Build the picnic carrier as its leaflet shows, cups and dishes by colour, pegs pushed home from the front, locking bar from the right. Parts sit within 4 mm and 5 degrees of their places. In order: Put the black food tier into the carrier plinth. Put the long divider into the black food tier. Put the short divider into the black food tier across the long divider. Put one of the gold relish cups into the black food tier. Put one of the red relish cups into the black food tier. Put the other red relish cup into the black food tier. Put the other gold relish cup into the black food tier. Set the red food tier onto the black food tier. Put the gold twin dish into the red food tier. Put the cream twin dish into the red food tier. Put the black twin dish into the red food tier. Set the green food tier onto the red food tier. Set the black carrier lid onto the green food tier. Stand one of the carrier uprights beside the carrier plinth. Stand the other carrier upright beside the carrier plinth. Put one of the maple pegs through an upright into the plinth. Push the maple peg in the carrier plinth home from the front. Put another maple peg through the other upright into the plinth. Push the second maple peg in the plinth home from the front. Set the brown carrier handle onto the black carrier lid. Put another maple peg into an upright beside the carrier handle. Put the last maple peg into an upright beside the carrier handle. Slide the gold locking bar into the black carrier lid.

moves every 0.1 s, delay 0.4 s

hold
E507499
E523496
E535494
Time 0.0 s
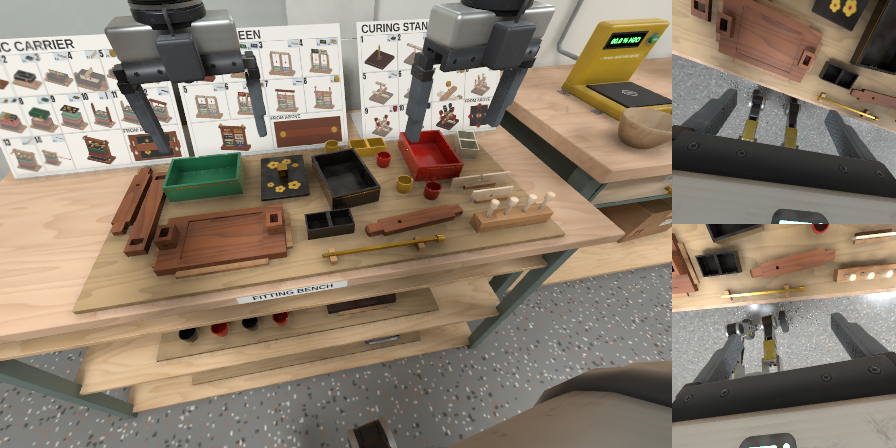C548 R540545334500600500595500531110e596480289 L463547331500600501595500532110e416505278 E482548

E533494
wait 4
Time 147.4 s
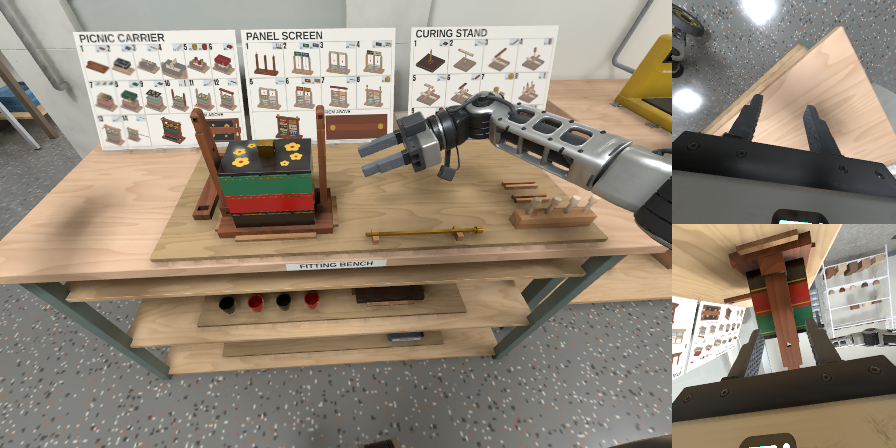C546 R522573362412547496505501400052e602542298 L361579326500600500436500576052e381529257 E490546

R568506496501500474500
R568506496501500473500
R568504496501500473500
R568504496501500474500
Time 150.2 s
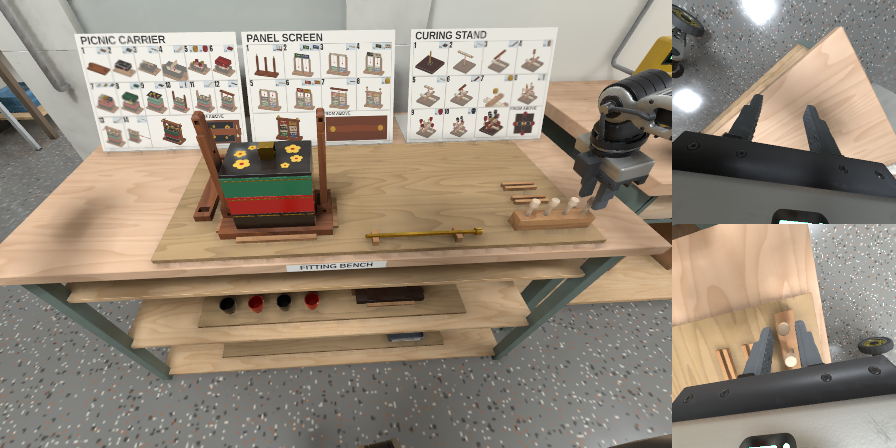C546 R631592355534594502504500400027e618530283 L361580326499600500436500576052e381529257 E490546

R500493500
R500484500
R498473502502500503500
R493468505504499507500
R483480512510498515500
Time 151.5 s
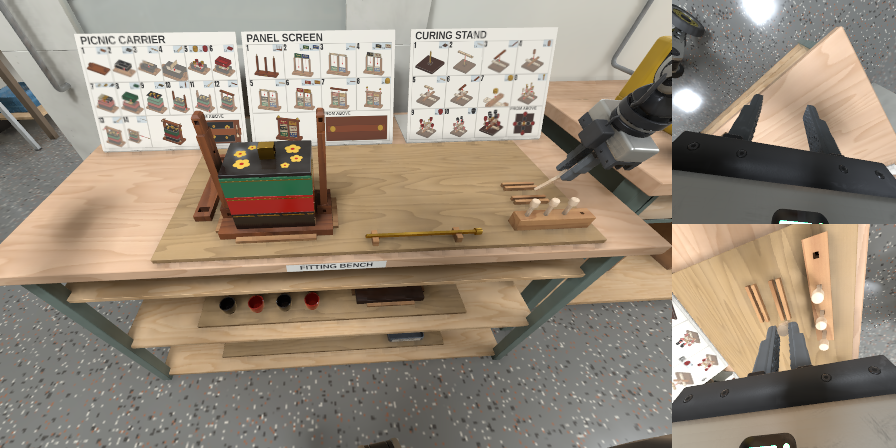C546 R614582365487593533499533406013e622529276 L361580326500600500436500577052e381529257 E490546

R437508500512510528500
R437509495508512525500
R438510491506513522500
R439509486503513518500
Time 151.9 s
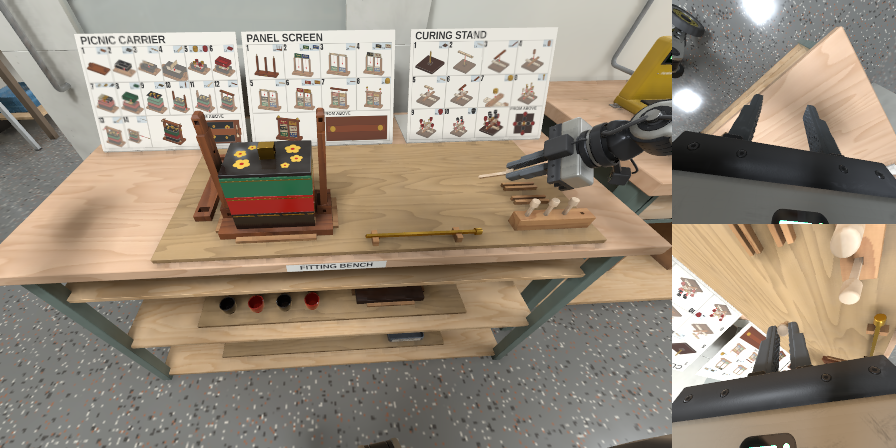C546 R590585371453568556475551418013e625532270 L361580326500600500436500577052e381529257 E490546

R441508482501513515500e492508516
R443506480501511511500
R446511476499510507500
R446508476499512507500
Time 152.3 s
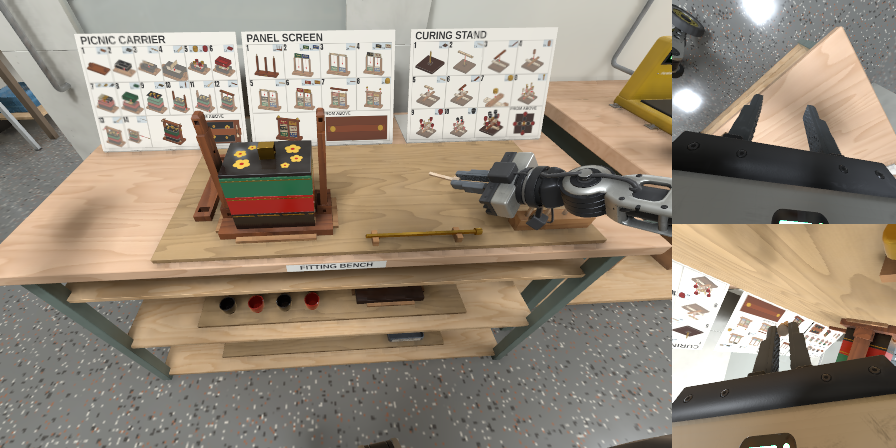C546 R562589368445542573443545431013e624537269 L361580326499600500436500577052e381529257 E490546

R447509475498515508500
R449509474497519511500
R450508472496522513500
R452508470496524514500e437549526
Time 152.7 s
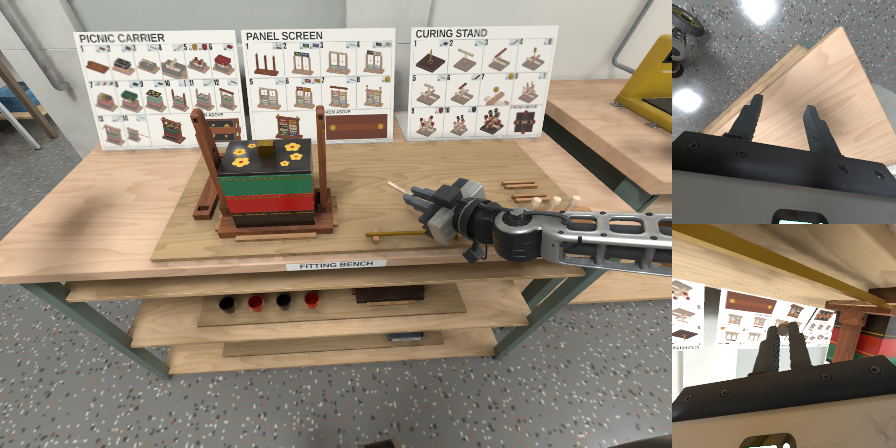C546 R537591359453534582426535443013e620541278 L361579326499600500436500577052e381529257 E490546

R454507471496524514500
R460507476496521512500
R468506483497517509500
R481503496498509505500
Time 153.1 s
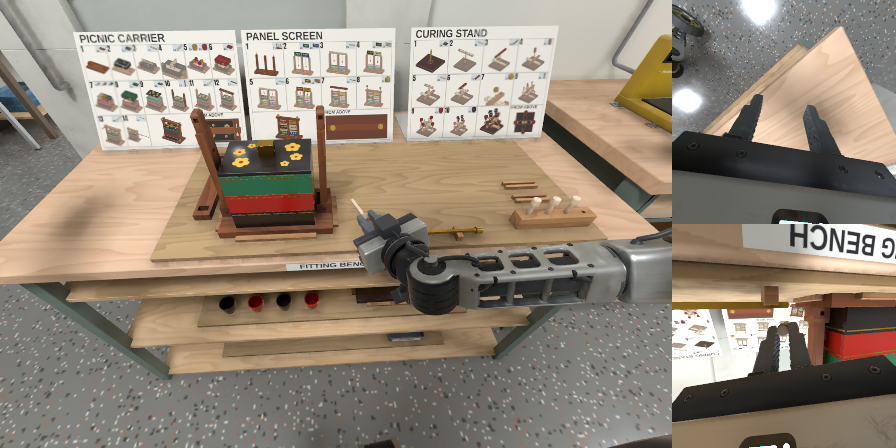C546 R514595346472532591408518466013e603558291 L361579326499600500436500576052e381529257 E490546

R492501508499503502500
R498500509
hold
hold
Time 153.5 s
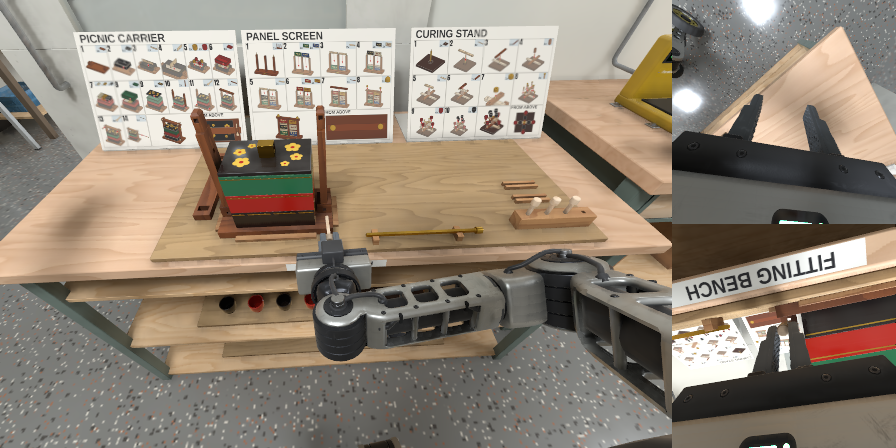C546 R498598337494534594400501493013e575575295 L361579326499600500436500576052e381529257 E490546

hold
R501500502500501500500
R501501504
R500501505499501500500
R500501505
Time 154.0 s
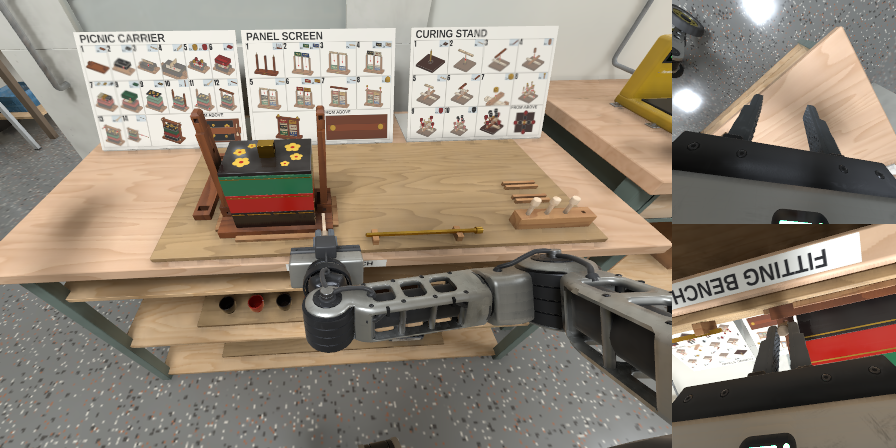C546 R497598340494534594400500494013e572576295 L361579326499600500436500577052e381529257 E490546

R500501503
hold
hold
R500500502499500500500
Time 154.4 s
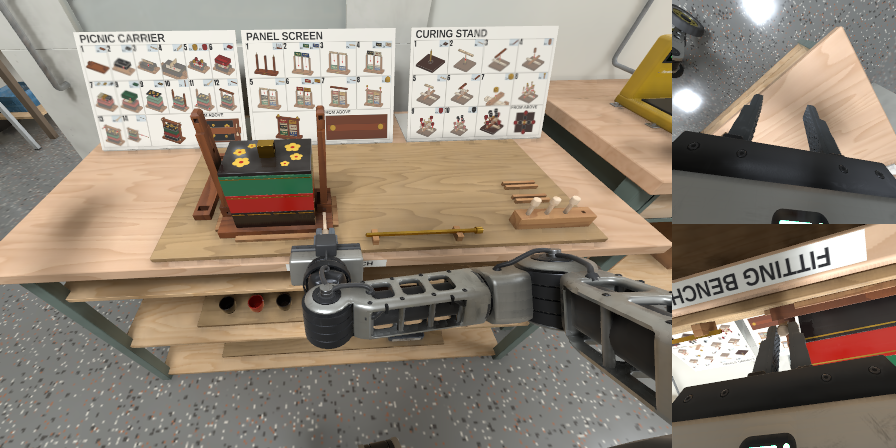C546 R497599342496535594400500496013e571576296 L361579326499600500436500576052e381529257 E490546

R500500503
R500500504
R500500505
R500500507
